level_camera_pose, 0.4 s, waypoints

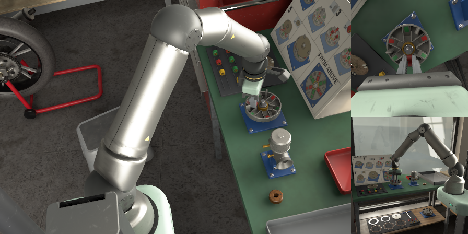R 111 987 828, 0 100 0, -35 0 -94, 13. Base. Camera 1042, -11 78 62, 99 14 0
R528747457500600500465500406013 B500500500

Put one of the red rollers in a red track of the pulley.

R528747457500600500465500406028
